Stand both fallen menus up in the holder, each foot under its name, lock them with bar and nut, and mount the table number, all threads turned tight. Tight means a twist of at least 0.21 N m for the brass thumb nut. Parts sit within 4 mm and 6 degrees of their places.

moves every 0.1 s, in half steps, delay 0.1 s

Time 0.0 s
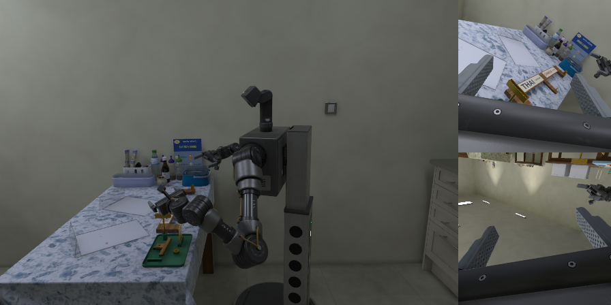C513 R452616689437507422575531442110e554626761 L426613545449507586580469551110e512644486

hold
R500496500 L500496500
R500488500e500490500 L500488500e500490500
R500478500e500478500 L500478500e500478500
R500466500e500464500 L500466500e501464501
R500458500e500456500 L500458500e500458500
R500446500e499450501 L500446500e497450497
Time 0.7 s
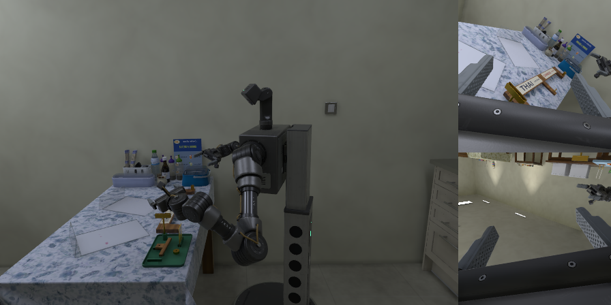C513 R452612689437507422575531442110e554623761 L426609545449507586580469551110e512640485

R500442500e497450503 L500442500e496448496
R500446500e499452501 L500446500e497450497
R500452500e500454500 L500452500e500454500
R500456500e500454500 L500456500e501456501
R500454500e500454500 L500454500e500454500
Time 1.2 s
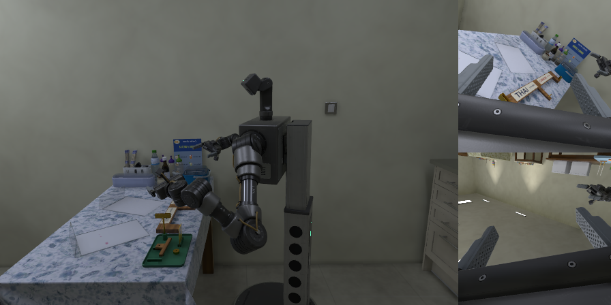C513 R452599689437507422575532442110e554610762 L426596545449507586580469551110e512628485

R501456501e501456499 L500456500e501456501
R500454500e501454499 L500454500e501454501
R501454499e500452500 L501454501e501454501
R500452500e500452500 L500452500e500454500
R500452500e500454500 L500452500e500454500
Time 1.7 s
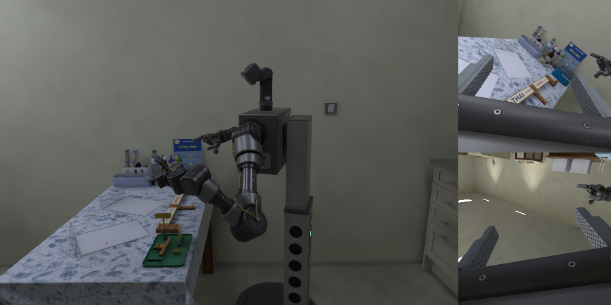C513 R452587689437507422575531442110e554599761 L426584545449507586580469551110e512617485

R500452500e500452500 L500452500e500452500
R500454500e500452500 L500454500e501454501
R500454500e500452500 L501454499e501452501
R500454500e500454500 L501454499e501452501
R500452500e500452500 L500452500e501452499
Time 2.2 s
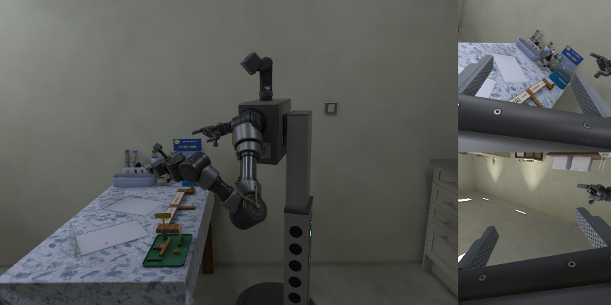C513 R452576689437507422575532442110e554587762 L426573545449507586580469551110e512605485

R501452501e500454500 L500454500e500454500
R500454500e500454500 L500456500e500456500
R500460500e501458499 L500460500e503458503
R500472500e503464497 L500470500e504464504
R500484500e503478497 L500482500e504478504
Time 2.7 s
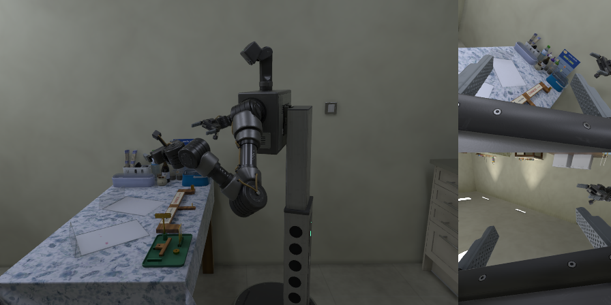C513 R452565689437507422575532442110e554576761 L426562545449507586580469551110e512594485

hold
hold
hold
hold
hold
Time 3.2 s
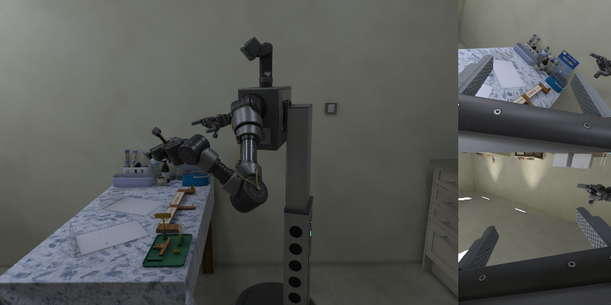C513 R452563689437507422575531442110e554573761 L426560545449507586580468551110e512591486

hold
B506500504
B516500513
B529501524
L490504501 B541501534
B552502541
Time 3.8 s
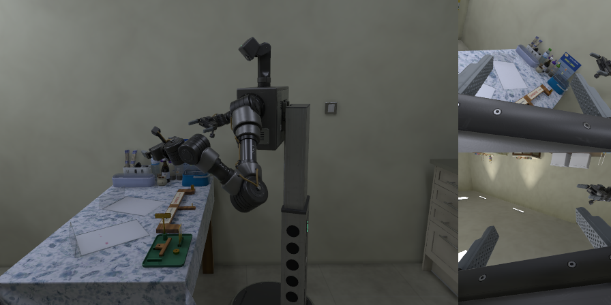C513 R445562687440507420577532445110e544573763 L424559543446507584579469553110e511591486

L492504500 B560502547
B564503551
R502498496 B568503554
B567503554
B564503550
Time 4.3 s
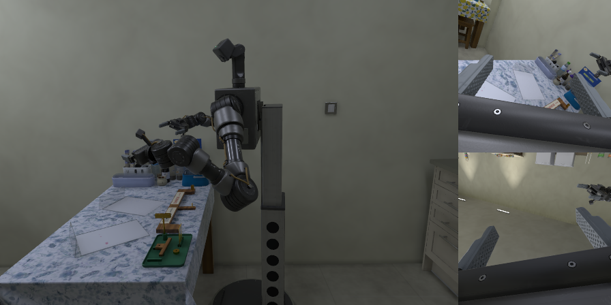C513 R403563676454507411585532459110e489573767 L407559530432507573568469566110e504591489

B560503547
B550502540
B541502532
R507496502 B529501522
B516501511
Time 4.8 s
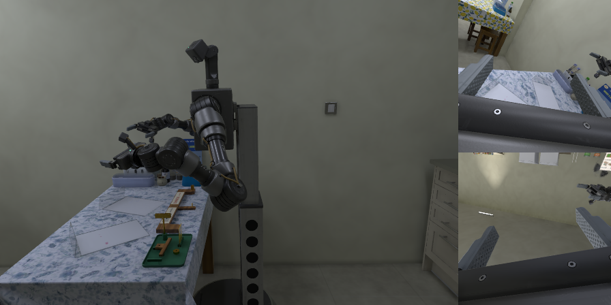C513 R366563658469507405591531473110e437573762 L393560515422507562557468576110e496591490

R508496503 L506496503
hold
hold
R501500501
hold
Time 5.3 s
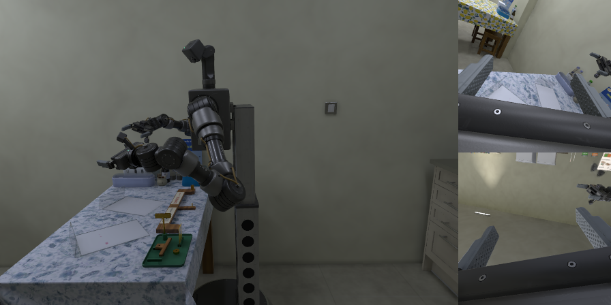C513 R363562656471507405591532474110e431573762 L392559514421507560556469577110e494591490

hold
hold
hold
R488516511504500499460 L497480514497506506500 B500500500
R470536523511502497460 L488462528494514511500
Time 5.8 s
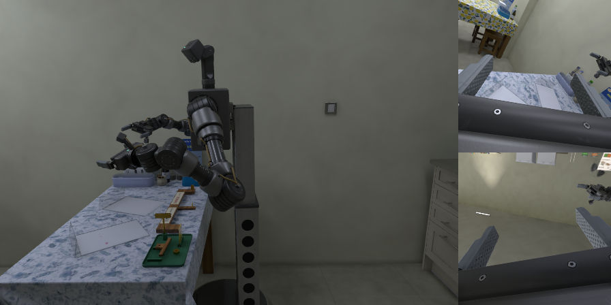C513 R363563656471507405591531474110e431573762 L392560513421507560556469577110e494591490

R450560537519504493460 L476440545490522518500
R440574547523504492460 L469430555487526524500
R434582555526504492500 L470422562487530527500
R434584555527504493500 L476424562487530527500
R438588554527506491500 L482438559487530527500
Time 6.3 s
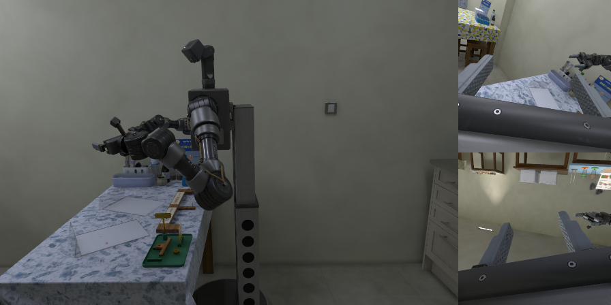C513 R351577665469522407592531477061e427570762 L387546524432501573572485567110e482586483

R441590551527508491500 L489456558487528527500
R445594550526510489500 L495478558485530525500
R448596547526512489500 L503498558484530527500
R452600546524512488500 L512522558484530527500
R457602544524514488500 L520542558483528525500
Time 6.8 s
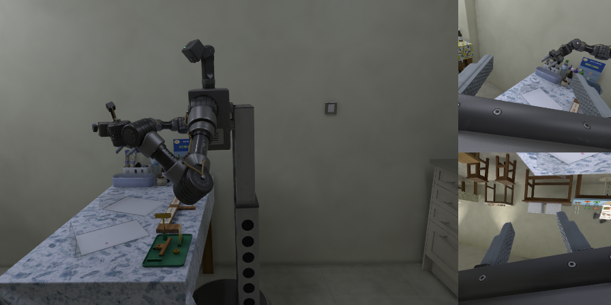C513 R338597677467542415593528478061e419568758 L384536537451499587587507549110e467578476

R459606544524516488500 L528564559483528525500
R461606543526518489500 L534580559481528524500
R462606542524518488500 L538592557481528524500
R464604540524516488500 L537594556481528524500
R465602539524516488500 L537594553481528524500e491508505
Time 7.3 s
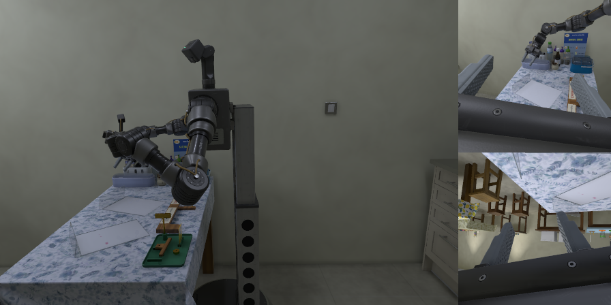C513 R327625689462563432593524471061e412570751 L391552553475505597591534522110e466579477

R468592536521514491500 L533586549483526522500
R475568529516512490500 L526566536486520517500
R485542520511508495500 L518542524491512511500
R493518510 L510520510
L507508504499502501500
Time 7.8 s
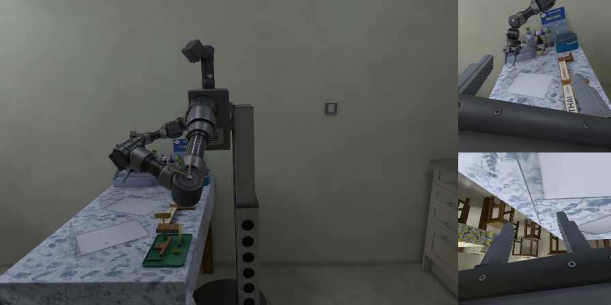C513 R320645697462575446591520464061e405573742 L398571563492514599586551500110e463581478

hold
hold
hold
R492518486500500500484e488500484
R482536473500500500468e472502465
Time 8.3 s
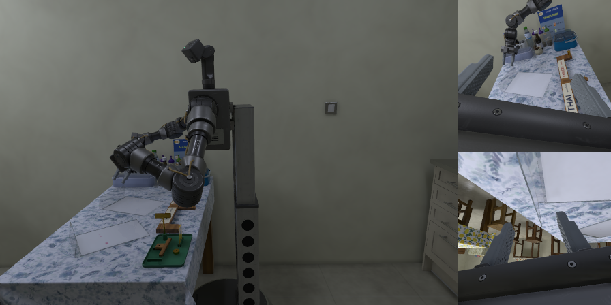C513 R320646697462576447591521464061e405573742 L399572564493515599586551499110e463581478

R475550463e461504448
R472552463e460504441
R472554463e460506433
R472552463e461508424 L500500500
R478542471e469510430
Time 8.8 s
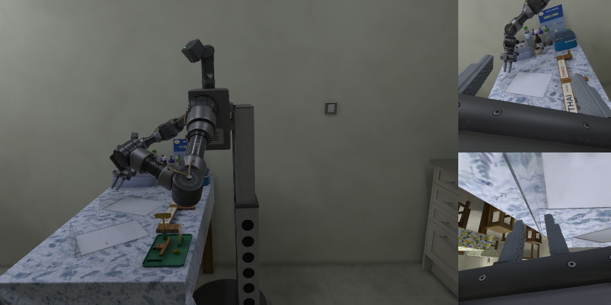C513 R314657689462576447591521464029e396574730 L399572564492515599586551499110e463581478

R483530477e477508442
R492518489e488504467
Re495502486
hold
hold
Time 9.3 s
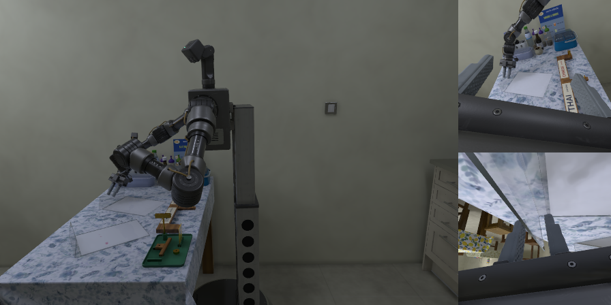C513 R311664684462576447591521464029e391575718 L399572564492515599586551499110e463581478

hold
R500500500500500500472
hold
hold
hold
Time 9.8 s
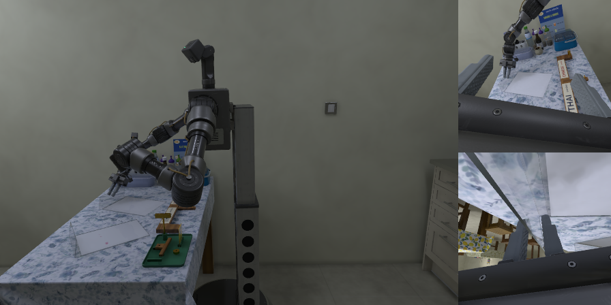C513 R311664684462576447591521464013e391575718 L399572564492515599586551499110e463581478

hold
hold
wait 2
R503478494497500497500
R509456489497500494500
R513436485497500491500
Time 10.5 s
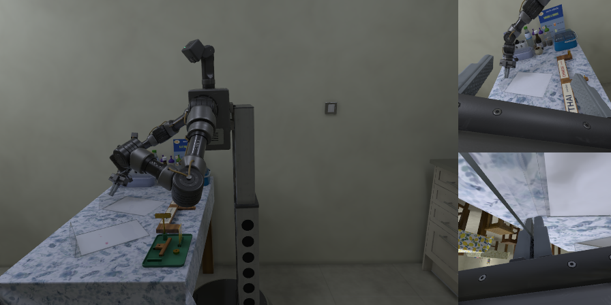C513 R311663684462576447591521464002e391575719 L399572564492515599586551499110e463581478

R519428482495500489500
R526426472493500484500
R535428461491498479500
R545432443486496471500
R557434429485496464500
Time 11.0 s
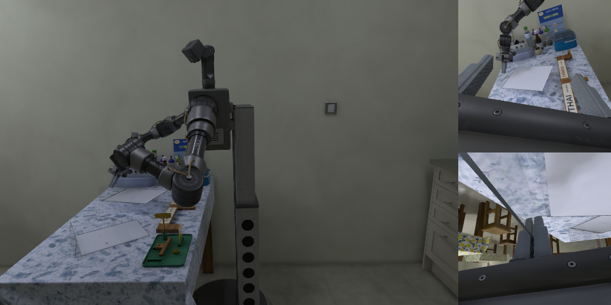C513 R315647678468577445592512463002e393568731 L399572564493515599586551499110e463581478

R565434418484496460500
R570434417482496459500
R570434417481496457500
R568438415482496459500
R568440415482498459500
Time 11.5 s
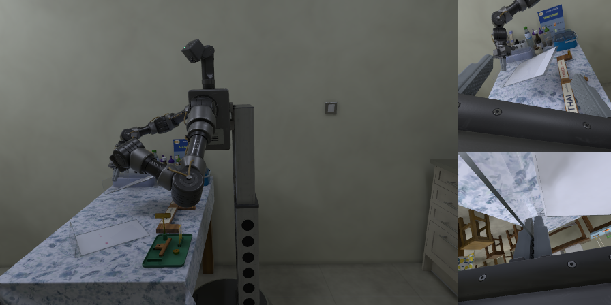C513 R328633662490576436593483466002e390562730 L399572564493515599586551499110e463581478

R570442411484498457500
R571444412484500457500
R571444410484500457500
R571448410484500457500
R571450410485500459500
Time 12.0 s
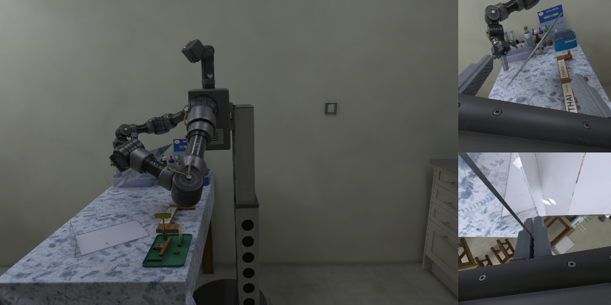C513 R346618639515565426580448471002e387563724 L399572564493515599586551499110e463581478

R565454415487500460500
R561458422488502464500
R545466443491500470500
R532478461492500480500
R514486483495500489500
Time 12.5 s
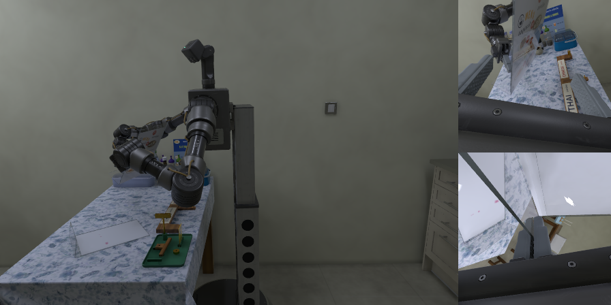C513 R361608619532551420561424476002e386569715 L399572564493515599586551499110e463581478

R506496494
hold
hold
hold
R501498501499500496500 L487498515494506500460
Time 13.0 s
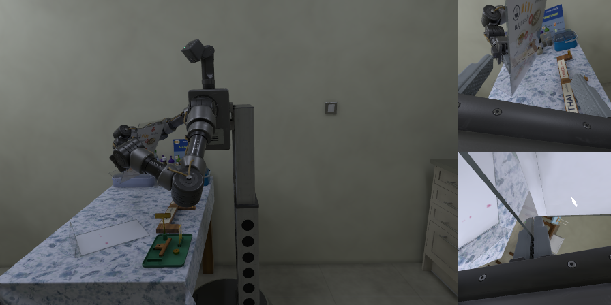C513 R363606617534548419558421478002e386570714 L399572564493515599586551499110e463581478

L471496531487512498460
R499498501 L452494549480520497460
L442494558477524497460
L441494568477526497460e344450531
L446498571477524497468e359434530
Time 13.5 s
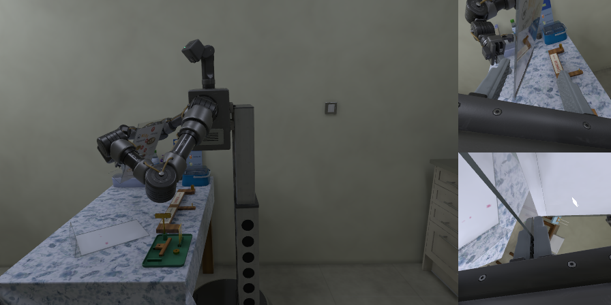C513 R363606617534548419557421478002e386570714 L390571574507527596585548480060e442578481

L467506567482516498500e401442523
L487514565489508500500e437474527
L504520562
L511522561
L510520551
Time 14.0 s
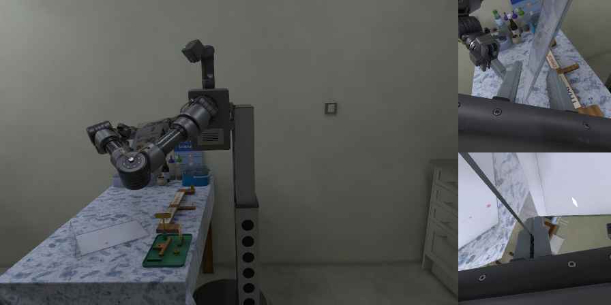C513 R363606617534548419557421478002e386570714 L384574590517537591583544467035e419569489

L506516538
L504508521
hold
L503498500
L501498499500500500465
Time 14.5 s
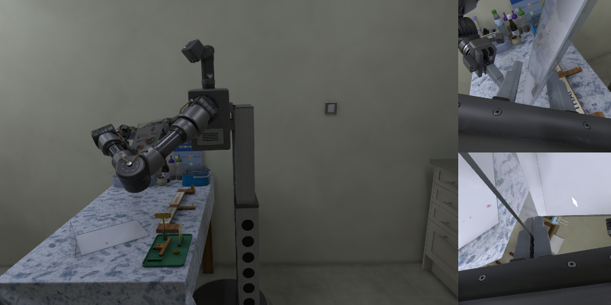C513 R363606617534547419557421478002e386570714 L385577597517537591583544467035e416573493

hold
hold
hold
hold
hold
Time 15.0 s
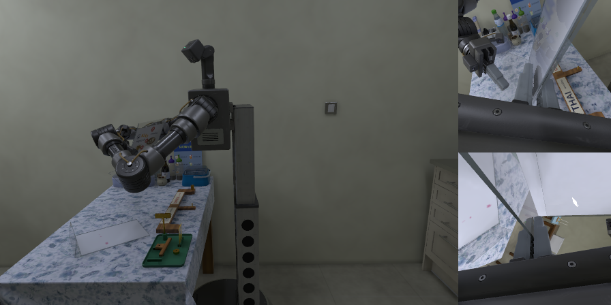C513 R363606617534548419557421478002e386570714 L385576597517537591584544467007e416573493

hold
hold
R503498500500500500538
hold
hold
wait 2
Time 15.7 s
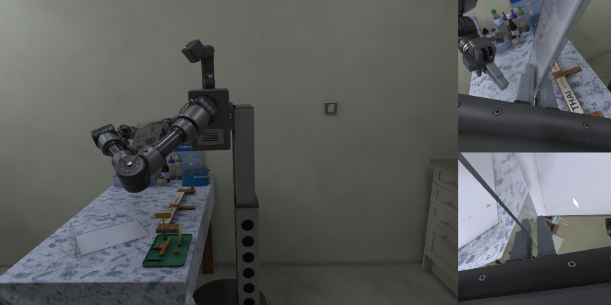C513 R363606617534547419557421478016e386570714 L385577597517538591584544467004e416573493

hold
hold
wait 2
L501498501
R497496508
R490486527
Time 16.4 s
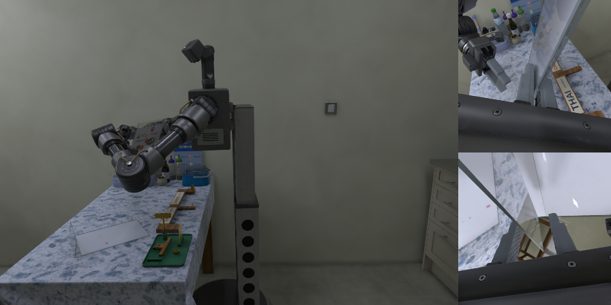C513 R363606617534547419557421478040e386570714 L385577597517538591583544467004e416573493

R482474545e494466531
R476466556e492454538
R475464557e492450538 L508504506503500497500
R478470552e495456532 L524518513502498493500
R484476538500500500530 L543538522502498487500
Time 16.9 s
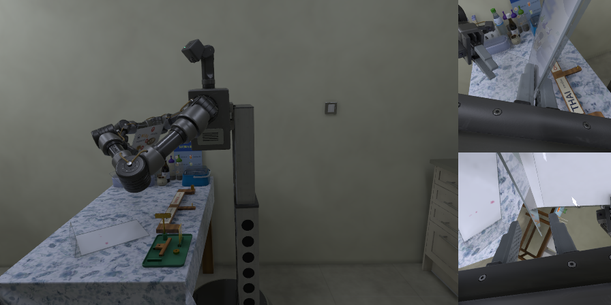C513 R358599628534547419557421478040e385562721 L386578597517537591584543467004e416573494

R490488518 L562556532502498482500
R496496501 L574568540500496477500
R496500493 L578570541499496476500
R493500493 L580572537501496475500
R493500493 L583572534501494475500
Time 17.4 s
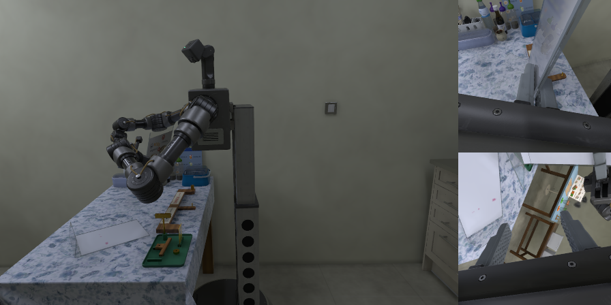C513 R356597631534547419557421478070e385558723 L402592606520536591591528469004e424584496

R492500491 L586572526499490473500
R492500491 L587568519496488473500
R492502491 L590568508494486470500
R493502490 L592564500494482470500
R492502491 L595564492492480469500
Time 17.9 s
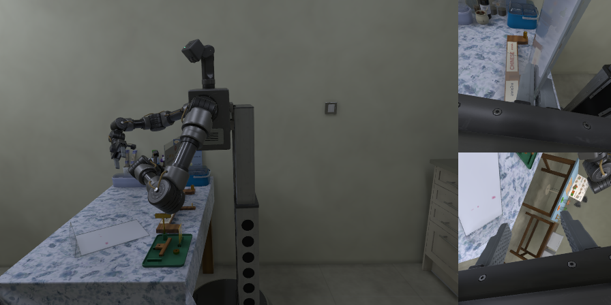C513 R353598629534547419557421478070e383557720 L423610611518536592598505479004e441596497

R493500493 L595562486491480470500
R494500494 L587562486491482473500
R496500496 L572562489492484477500
R497500497 L551562493495488483500
R497500497 L526556495
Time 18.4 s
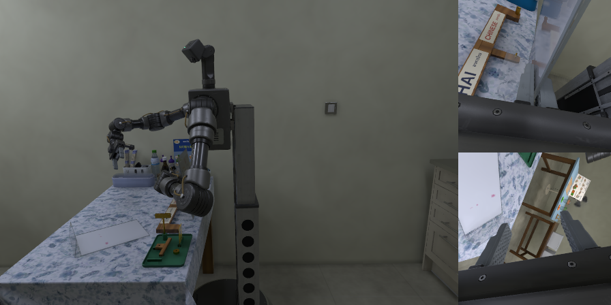C513 R352598628534547419557421478070e382556717 L443626608511540591598482496004e466598493

R494500497 L507548499
R494500497 L500534500
L499520501
L500508500
hold
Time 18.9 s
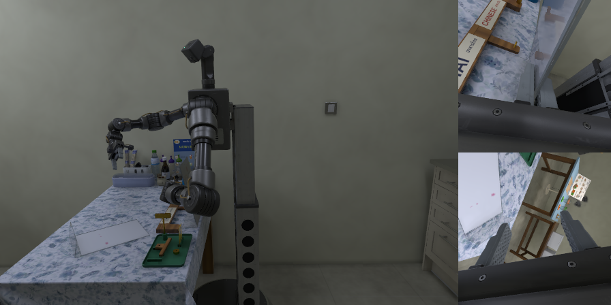C513 R351598627534547419557421478070e381556716 L445635608511540591598480497004e472599494

hold
hold
L486500503
L473498507
L457498508
L453498506
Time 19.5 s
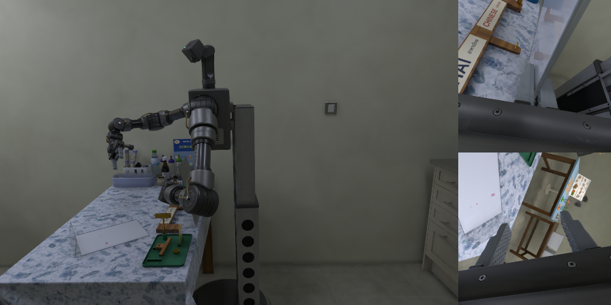C513 R351598627534547419557421478070e381556716 L443635608511540591598480497004e470600495

L448498503500498500500
L442498503
L441498502
L441498502
L446498502
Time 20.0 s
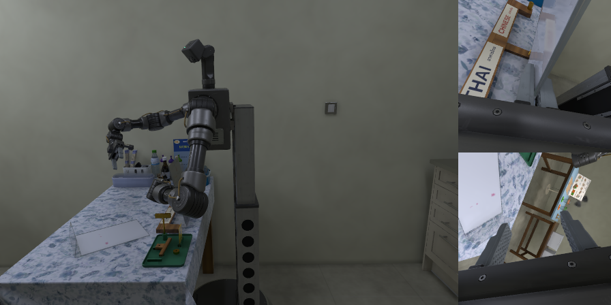C513 R351598627534547419557421478070e381556716 L430635609511540591598479497004e460602498

R500500500 L453500500
L470500501
L482502501
hold
L497500500
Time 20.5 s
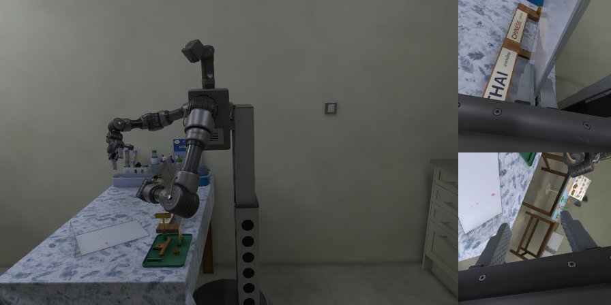C513 R351598627534547419557421478070e381556716 L420635610511540591598479497004e453602500

hold
hold
R506498503502502496500 L499500499500500500531
R513496510504504490500
R522494517507508485500
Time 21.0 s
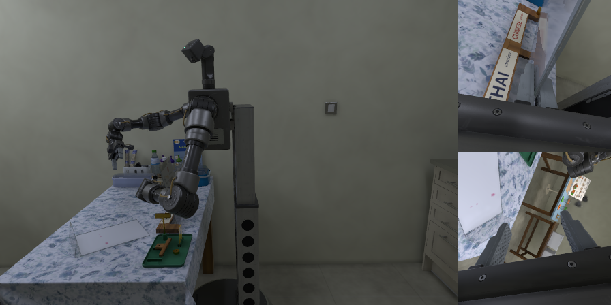C513 R351598627534547419557421478070e381556716 L420635610511540591598479497004e453602501

R528490520507510482500e515506536 L503498497
R533488523509512478500e517502544 L499490476
R535488525510512476500 L495478452
R535490525510512476500 L490470426
R533490523510512476500 L485466415500498500525
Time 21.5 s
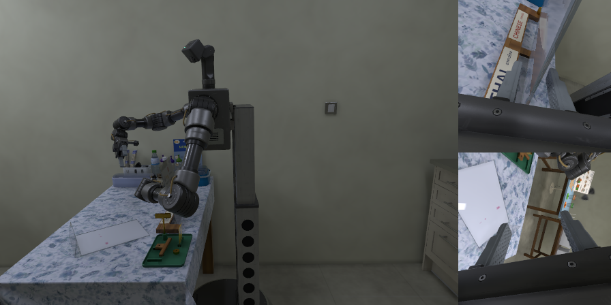C513 R358596632535547419540415467070e385557725 L419634605511540591598480497035e454599497

R532492525509514475500 L461476413496494501500
R531494526508514476500 L435492421491490505500
R528498529506516477500 L408512436486486508500
R523500530503516477500 L392526445484482510500
R521504530500518477500 L384532448483480508500
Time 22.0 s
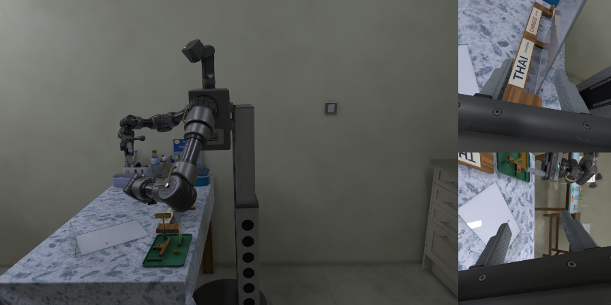C513 R366594638534547418518412457070e391561733 L408630586504545589598483504060e453588486

R516506529499520479500 L384532448481480510500
R514510529498522480500 L384530448481480510500
R509512530496522482500 L385530447483480511500e459502518
R505518531495522483500 L382530447481478510500e459504520
R501520530495522483500 L384528448480478511500
